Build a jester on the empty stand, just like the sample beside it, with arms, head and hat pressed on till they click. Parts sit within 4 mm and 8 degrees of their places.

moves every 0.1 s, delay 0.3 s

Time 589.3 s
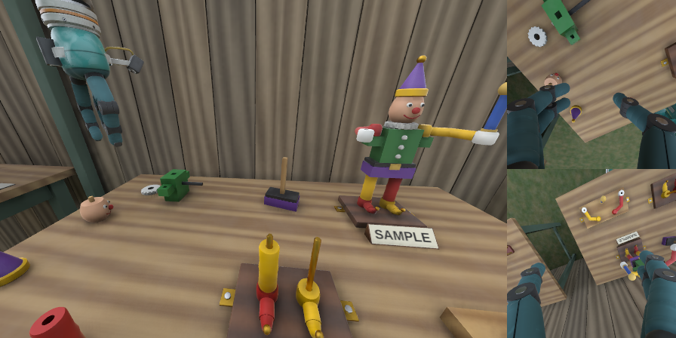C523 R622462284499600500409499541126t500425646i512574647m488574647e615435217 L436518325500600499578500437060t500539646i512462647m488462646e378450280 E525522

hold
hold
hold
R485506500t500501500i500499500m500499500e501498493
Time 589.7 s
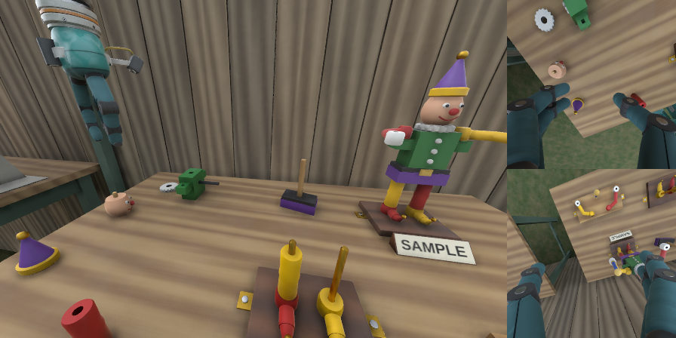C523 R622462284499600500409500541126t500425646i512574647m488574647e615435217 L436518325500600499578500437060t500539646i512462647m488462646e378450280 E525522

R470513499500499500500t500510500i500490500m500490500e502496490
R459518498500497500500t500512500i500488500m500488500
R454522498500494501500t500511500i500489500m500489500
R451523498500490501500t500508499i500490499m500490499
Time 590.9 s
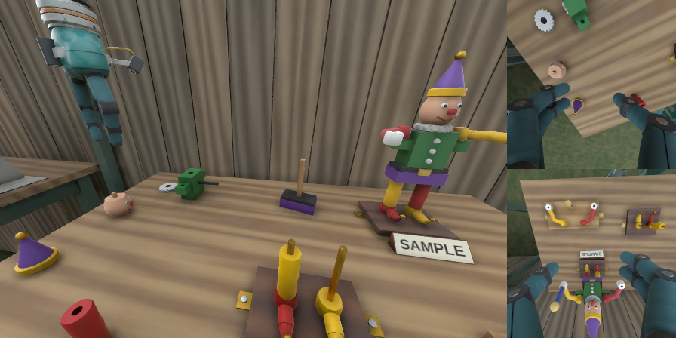C523 R580481282501600500401500511082t500446646i512545647m488545647e616437219 L436518325499600499578500437060t500539646i512462647m488462646e378450280 E525522

R452523498500484501500t500509500i500495500m500495500
R452523498500484501500t500511500i500495500m500495500
R451523498500484500500t500512500
R451523498500484500500t500503499i500495499m500495499
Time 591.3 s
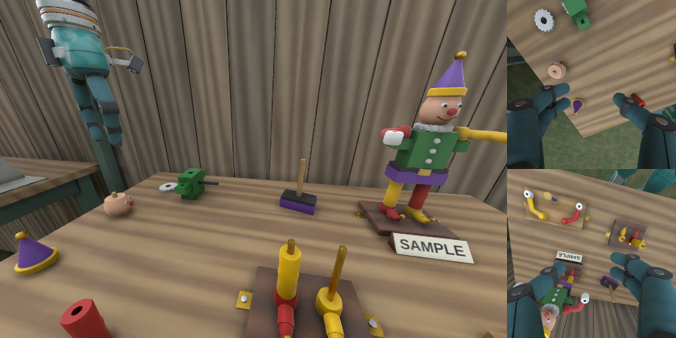C523 R559491281500600500401500487059t500456646i512532647m488532647e610438229 L436518325499600499578500437060t500539646i512462647m488462646e378450280 E525522

R451523499500484501500t500513497i500488497m500488497
R452522498500484501500t500504499i500497499m500497499
R452522498500484500500t500514497i500493498m500493498
R451523498500484500500t500498501i500506501m500506501
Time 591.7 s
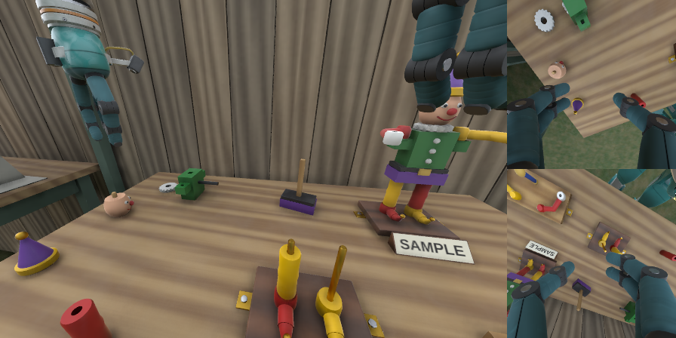C523 R537501281501600500407501464042t500468646i512527647m488527647e601441242 L436518325499600499578500437060t500539646i512462647m488462646e378450280 E525522

R451523498500484501500
R452523498501484501500t500494502e460510522
R452522498501484501500
R451522498500484500500
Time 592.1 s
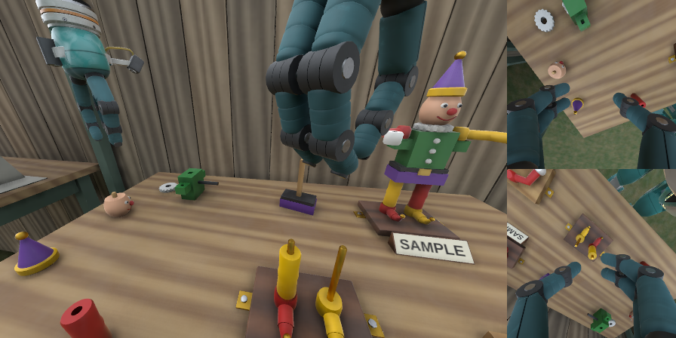C523 R516511280501600500418500442026t500477644i512521645m488521645e586446255 L436518325499600499578500437060t500539646i512462647m488462646e378450280 E525522

R451523498500484500500
R451523499501484501500
R452523499501484501500
R452523498500486501500
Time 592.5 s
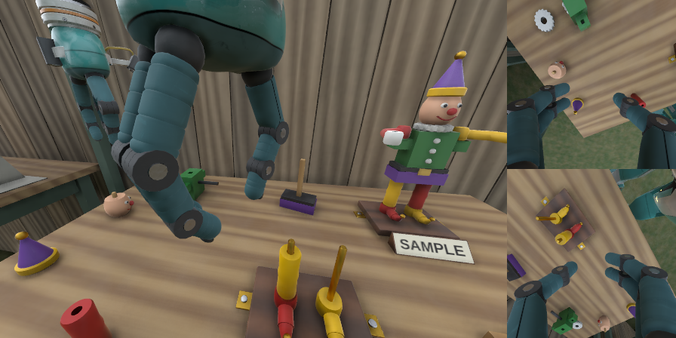C523 R495521279500600500434500425038t500472645i512527646m488527646e567451264 L436518325499600499578500437060t500539646i512462647m488462646e378450280 E525522

R452523498500488500500
R453523498501490500500
R457524498501493501500
R471526499
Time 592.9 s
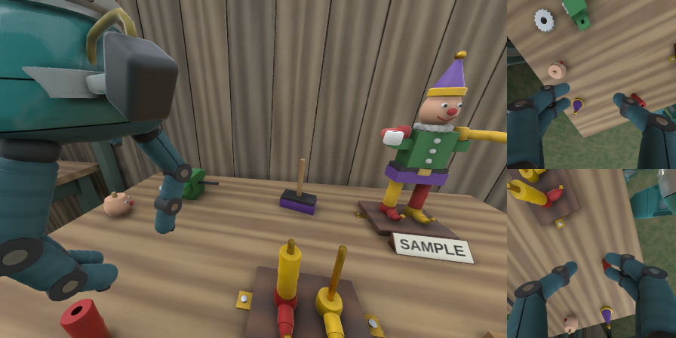C523 R474531278500600500453500412038t500472645i512527646m488527646e546458267 L436518325499600499578500437060t500539646i512462647m488462646e378450280 E525522

R486526500
R495516500
R499506500
hold
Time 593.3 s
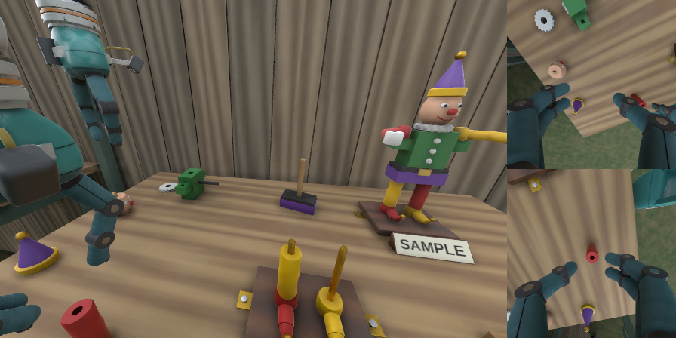C523 R457542277500600500463500407038t500472645i512527646m488527646e529467265 L436518325499600499578500437060t500539646i512462647m488462646e378450280 E525522

R500500500500499500500
hold
R500499500500500500500
R500501500
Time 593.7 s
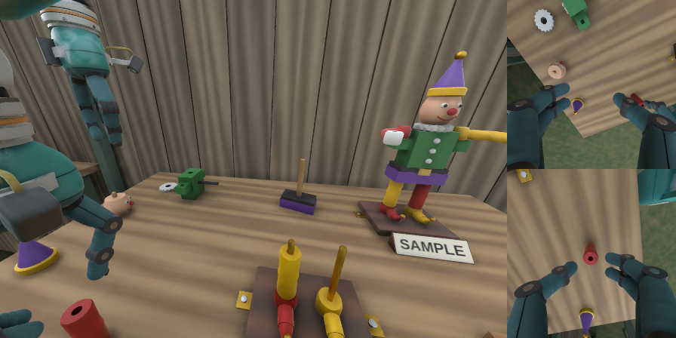C523 R456546277500600500463500407038t500472645i512527646m488527646e527469265 L436518325500600499578500437060t500539646i512462647m488462646e378450280 E525522

R500510502
R500520503
R500523503
R500520501
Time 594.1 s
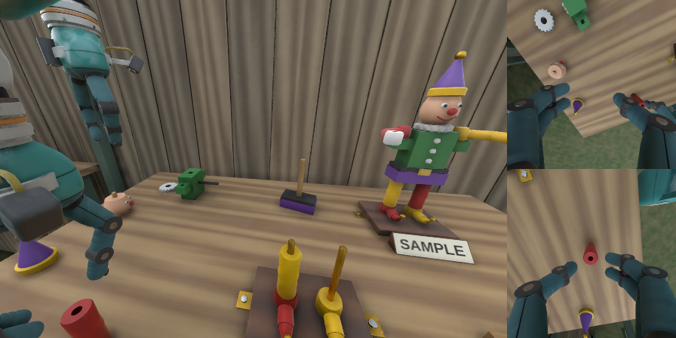C523 R455547277500600500463500407038t500472645i512527646m488527646e527469265 L436518325500600499578500437060t500539646i512462647m488462646e378450280 E525522

R501511501
R500504500
hold
hold
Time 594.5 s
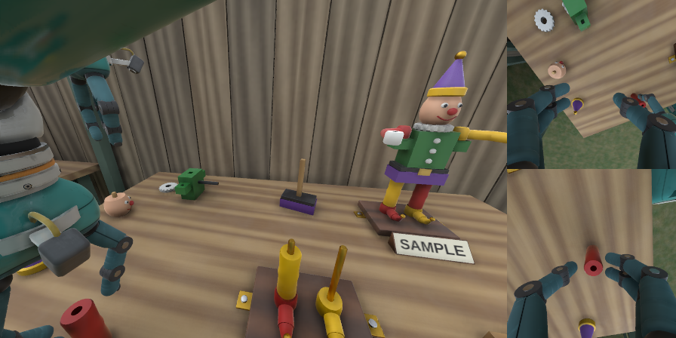C523 R456555278500600500463500407038t500472645i512527646m488527646e525474265 L436518325499600499578500437060t500539646i512462647m488462646e378450280 E525522

Rt500504500i500497501m500497501
Rt500505500i500496501m500496501
Rt500505500i500496500m500496500
Rt500505500i500494500m500494500
Rt500505500i500494500m500494500
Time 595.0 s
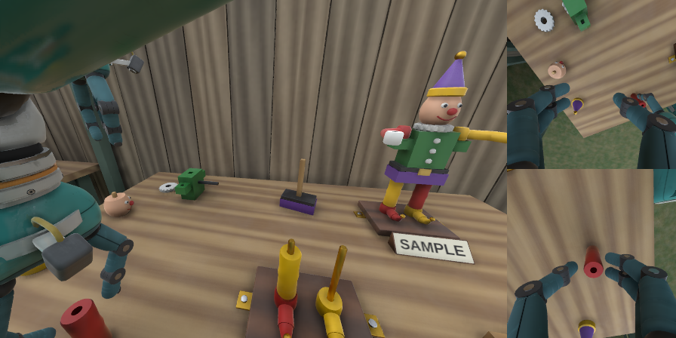C523 R456556278500600500463500407036t500473645i512526647m488526647e525475265 L436518325500600499578500437060t500539646i512462647m488462646e378450280 E525522

Rt500505500i500495500m500495500
Rt500505500i500495500m500495500
Rt500505500i500494500m500494500
Rt500499500i500499500
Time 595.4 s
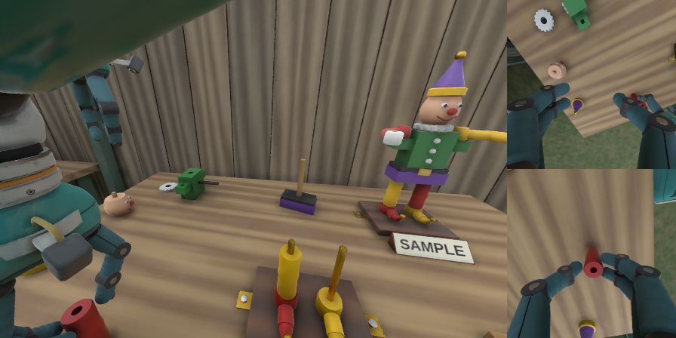C523 R456556278500600500463500407023t500480645i512520647m488520647e525475265 L436518325500600499578500437060t500539646i512462647m488462646e378450280 E525522

Rt500504499i500497499m500497499
Rt500508496i500494497m500496497
Rt500511496i500493497m500495497
R501497500t500508497i500495498m500496498
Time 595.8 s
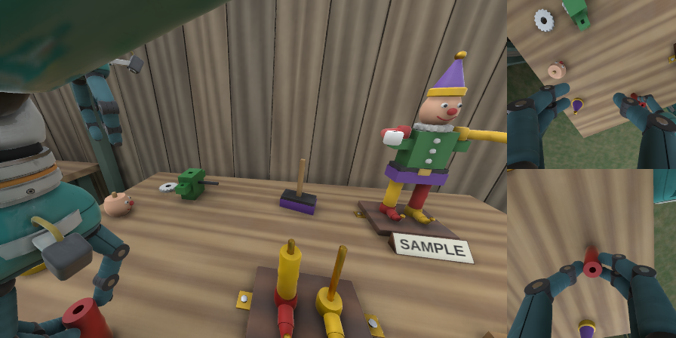C523 R456556278500600500463500407019t500481646i512517647m488516647e525475265 L436518325500600499578500437060t500539646i512462647m488462646e378450280 E525522

R503484500i500494498
R509471501
R523466502500501500500
R537468503500503500500
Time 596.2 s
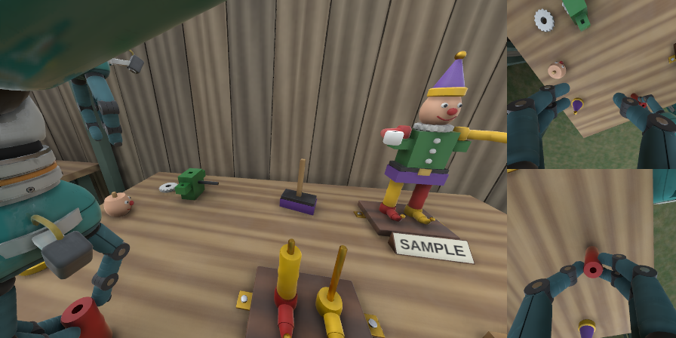C523 R456555278500600500463500407017t500483645i512517647m488516646e526475265 L436518325500600499578500437060t500539646i512462647m488462646e378450280 E525522

R546471504500503500500t500508497i500493497m500495498
R548472505499503500500t500509497i500492497m500494498
R547473505499504500500t500510496m500493498
R547473504499504499500
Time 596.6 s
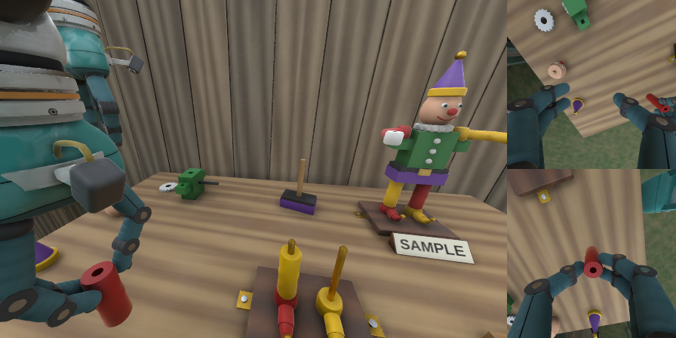C523 R467541279499600501461500408017t500483645i512517647m488516646e536465267 L436518325500600499578500437060t500539646i512462647m488462646e378450280 E525522

R548473504500504499500
R547473505500504500500
R547473505499503500500
R547473504499503499500
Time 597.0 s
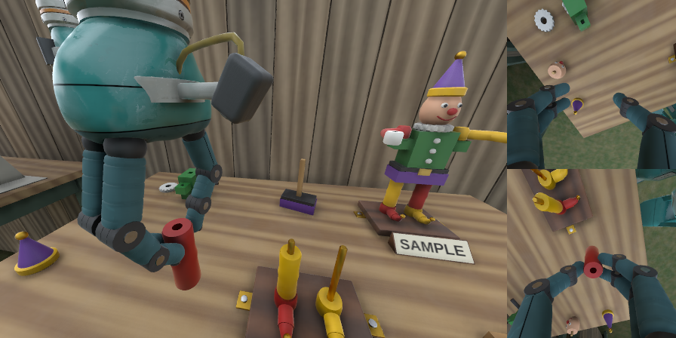C523 R488529281499600500456500410016t500483645i512517646m488516646e557457267 L436518325500600499578500437060t500539646i512462647m488462646e378450280 E525522

R548473505500504499500
R547476505500504500500
R544489504500503500500
R539505504500502500500
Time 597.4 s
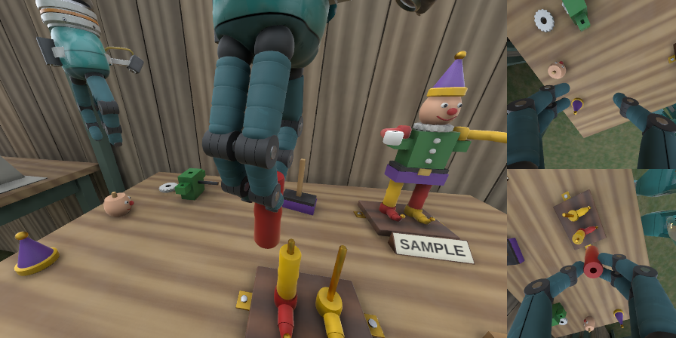C523 R509517283499600501451500413016t500483645i512517646m488516646e577450260 L436518325500600499578500437060t500539646i512462647m488462646e378450280 E525522

R524517503
R510522501499501499500
R501516500
hold
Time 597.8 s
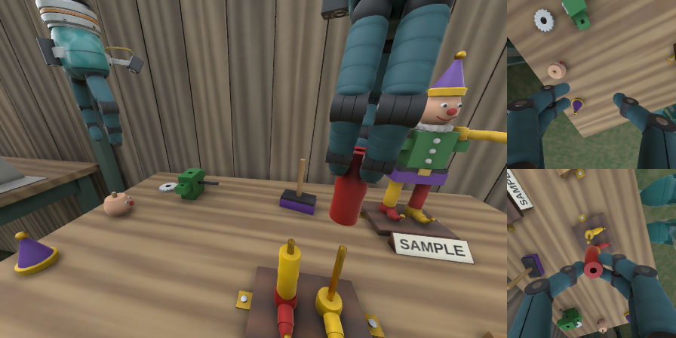C523 R527514286499600501448500415016t500483645i512517646m488516646e592449252 L436518325500600499578500437060t500539646i512462647m488462646e378450280 E525522

hold
hold
R501505502500500501500
R501509503
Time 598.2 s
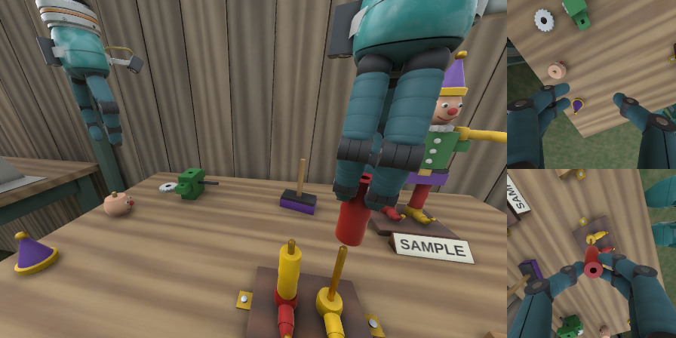C523 R527520285500600500447500415016t500483645i512517646m488516646e594452252 L436518325500600499578500437060t500539646i512462647m488462646e378450280 E525522

R501509502
R500506501
R499505500
R500507500
R500513500
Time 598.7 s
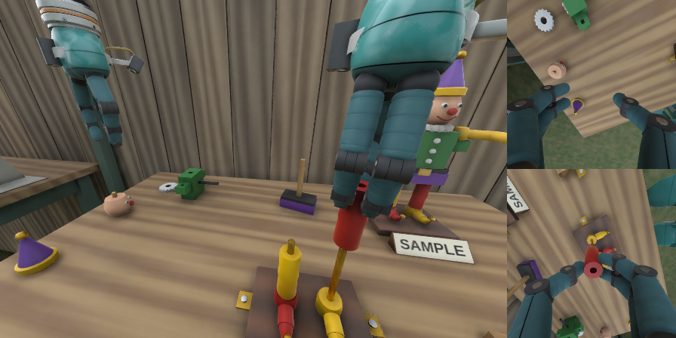C523 R528523286499600500447499415016t500483645i512517646m488516646e594454252 L436518325499600499578500437060t500539646i512462647m488462646e378450280 E525522

R500520500
R500525499
R500527500
R500528500
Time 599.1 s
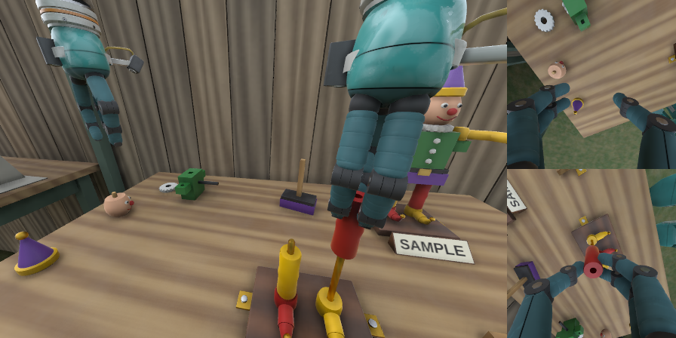C523 R528526286499600500447499415016t500483645i512517646m488516646e594456253 L436518325500600499578500437060t500539646i512462647m488462646e378450280 E525522

R500527500
R500524500
R500519500
R500511500
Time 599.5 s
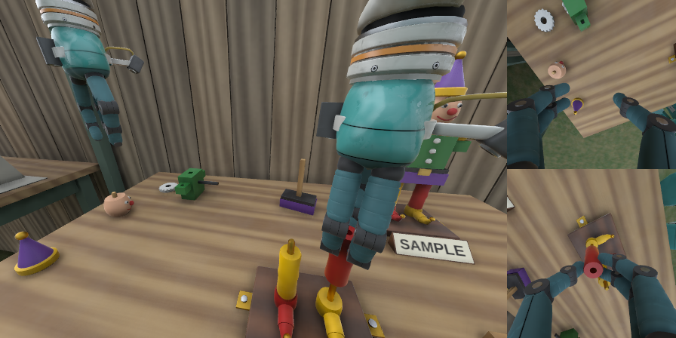C523 R528538287499600500447499415016t500483645i512517646m488516646e593463255 L436518325499600499578500437060t500539646i512462647m488462646e378450280 E525522

hold
hold
Rt500507497i500494498m500495498 L514504504500499500500t500502500i500498500m500498500
Rt500502499i500498499m500498499 L529508509499496500500
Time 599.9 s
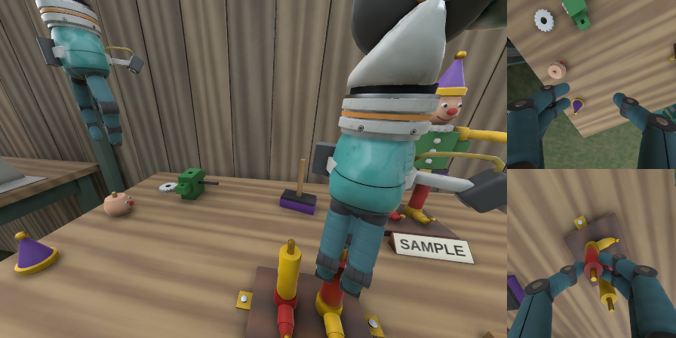C523 R528546286499600500447499415016t500483645i512517646m488516646e593468255 L436518325499600499578500437060t500539646i512462647m488462646e378450280 E525522

Rt500499500i500501500m500501500 L540511513498489501500
Rt500498500i500502500m500502500 L544513515498481502500
Rt500497500i500503500m500503500 L547514515497474502500
Rt500496500i500504500m500504500 L547514515496469502500
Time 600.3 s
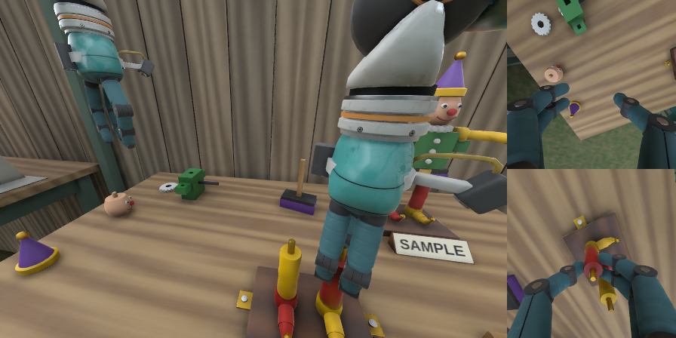C523 R528546287499600500447500415017t500483645i512517646m488516646e593468255 L442520327500600499579500439062t500540646i512461647m488461646e381453286 E525522

Rt500488500i500512500m500513500 L547514514495467502500
R501498500t500482500i500518500m500519500 L547514515495467501500e544512526
R503485499 L548514515496468500500
R508472496m500510500e508480492 L547514515496468500500
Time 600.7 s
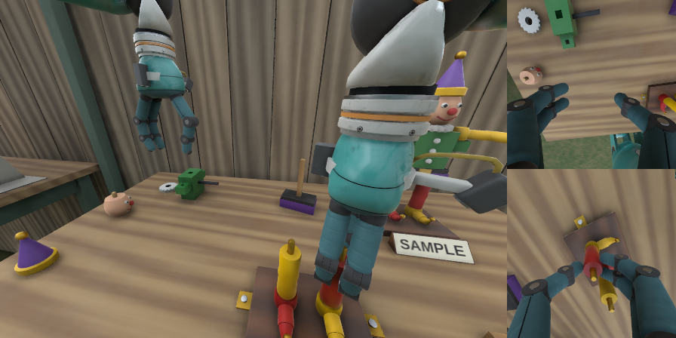C523 R528546287499600500447500415023t500479645i512520646m488519646e593468255 L461525333498600493596500471063t500541646i512461647m488461646e397460302 E525522

R523471489t500496500e521478482 L546514514496467499500
R538479482e533483471 L547514515496467498500
R546486478 L547515515496468498500
R548488477 L547513515496468497500
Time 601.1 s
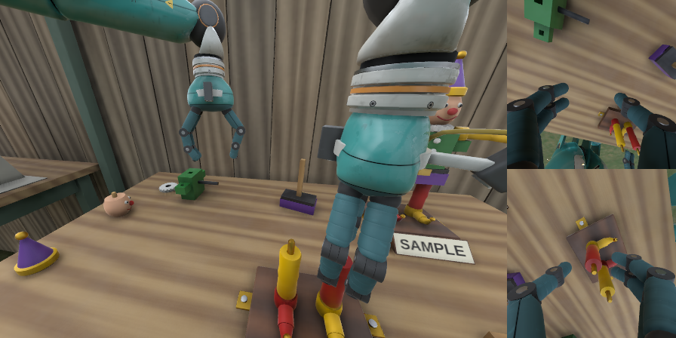C523 R529540286499600500447500415057t500463645i512536646m488536646e595464254 L482532340501599486598502519063t500541646i512461647m488461646e416466312 E525522

R548489476 L546514514497468496500
R548489477 L545515514498468496500
R548489477 L544515514498473497500
R549490477 L541517513499480497500
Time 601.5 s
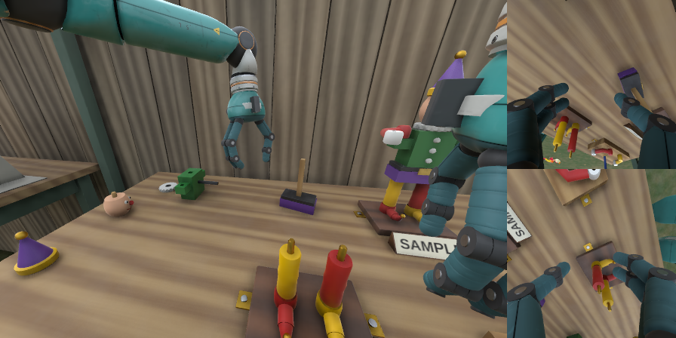C523 R548532277499600501447500415059t500461645i512538646m488538646e610457239 L502538346512598482578502562063t500541646i512461647m488461646e433472316 E525522

R548490477e517490448 L528521508500488498500
R548489477500500499500 L513523504
R547488478 L503515502
R548490477 L500506500
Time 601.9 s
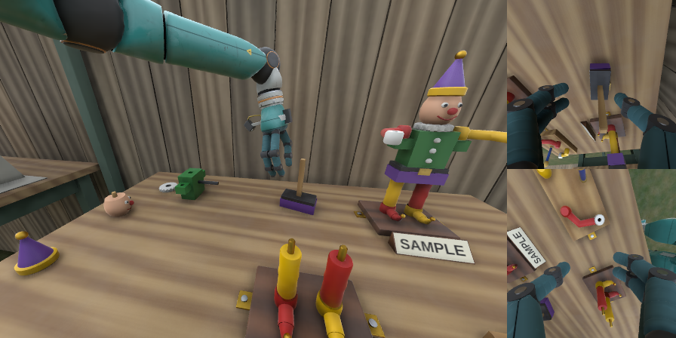C523 R569527267499600500447500415059t500461645i512538646m488538646e623455217 L521544353522596486548501588063t500541646i512461647m488461646e449478316 E525522

R549490478500500499500
R549489477
R548489477 L500500500
R547490478
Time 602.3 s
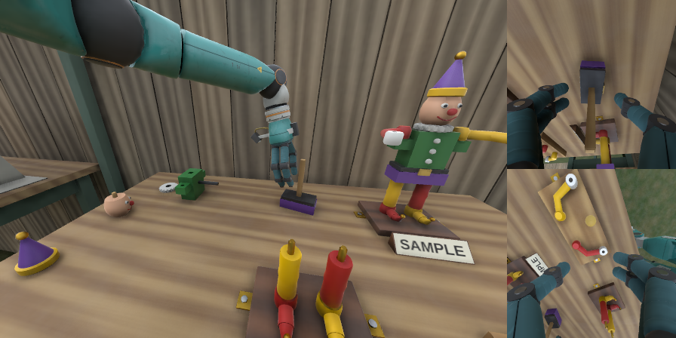C523 R590523257499600501447500415059t500461645i512538646m488538646e627452194 L525551354524596487544501590063t500541646i512461647m488461646e454482315 E525522

R542492480
R535493484500500499500
R520496491
hold
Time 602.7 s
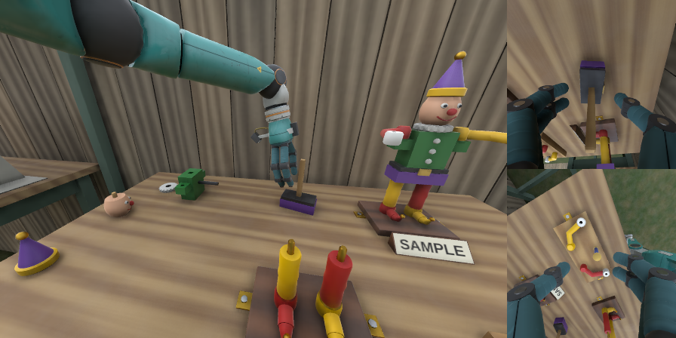C523 R610518247499600501447500415059t500461645i512538646m488538646e626450175 L525551354524596487544501590063t500541646i512461647m488461646e453482315 E525522

hold
hold
hold
L500511500
